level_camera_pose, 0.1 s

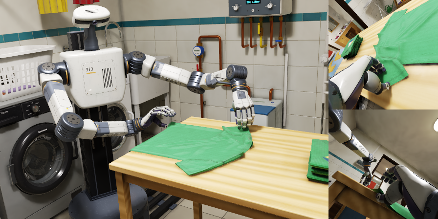R 0 490 1486, 88 24 -42, 22 -97 -10, 44, tips 15 17 125, 21 77 125, 4 76 126, -13 77 122, -28 79 109. L 281 489 1370, 1 100 0, -2 0 100, 34, tips 15 -23 124, 21 -71 125, 4 -71 125, -13 -71 121, -28 -74 109. Base. Camera 1314, -2 28 96, 100 7 0
R500622621588524458522403490044t500500500i500500500m500500500r500500500l500500500 L570622592501600500498500600034t500500500i500500500m500500500r500500500l500500500 B500500500

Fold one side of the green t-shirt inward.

R500623621588524458522403490036t500505500i500495500m500494500r500495500l500496500 Lt500501499m500501500
